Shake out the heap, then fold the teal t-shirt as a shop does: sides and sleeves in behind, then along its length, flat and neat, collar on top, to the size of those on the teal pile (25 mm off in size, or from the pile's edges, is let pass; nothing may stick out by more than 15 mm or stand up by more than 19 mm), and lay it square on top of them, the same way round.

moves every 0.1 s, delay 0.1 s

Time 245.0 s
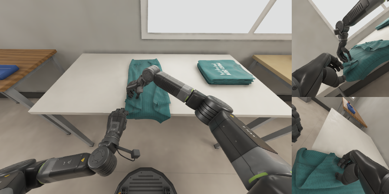C548 R482620364500600500406500535020t515529624i521564626m504564625r487565622l473567609e565580308 L475613322507574567493567426020t515471625i521436626m504436625r487435621l473433609e393608259 E500542

Ri500501499
hold
L500498500499500500500t500503500i500496500m500497500r500497500l500497500
L499496502496499501500t500509500i500491500m500491500r500491500l500491500
L497494504493498501500t500510500i500490500m500490500r500491500l500490500e502495513
Rt500499500 L496493507489498501500l500493500
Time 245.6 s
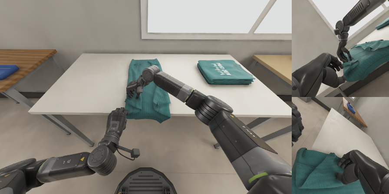C548 R482620364500600500406500535020t515530624i521565625m504564625r487565622l473567609e565580309 L475613322506576565493566425026t515474625i521432626m504433625r487432622l472430609e393607260 E500542

Ri501500501 L495493509486497501500
Rm501501500 L496493509485497501500r500499500
Ri500499501 L496494509485497501500
L497495509485497501500
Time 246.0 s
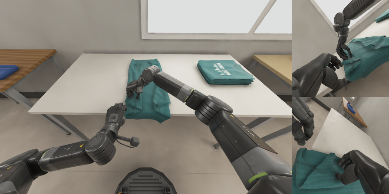C548 R482620364500600500406500535021t515529624i522564625m504564625r487565622l473567609e565580308 L473611325503586551495551414040t515481625i521426626m504426625r487426622l472423609e395605268 E500542

L498497510485497501500
L499499510485498500500
Ri500500499 L499503510485498500500e507493517
L500509510485499500500
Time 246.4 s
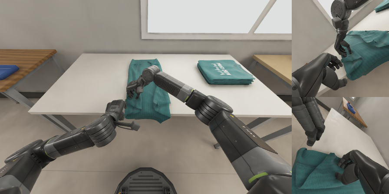C548 R482620364500600500406500535020t515529624i521564626m505565625r487565622l473567609e565580308 L471611328501595532498532405040t515481625i521425626m504426625r487425622l472423609e399603275 E500542

Rm499500500 L500515509487500501500
Ri500501500 L500519505491500500500
L501518501496500500500
Rt499500500 L501515499
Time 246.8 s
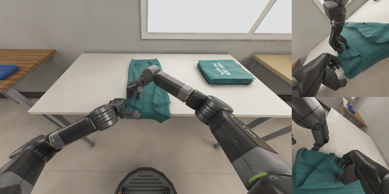C548 R482620364500600500406500535020t515529624i521564625m504564625r487565622l473567609e565580308 L471616331500599515499515401040t515481625i521425626m504426625r487425622l472423609e400602278 E500542

L501510499
L500505499
hold
hold
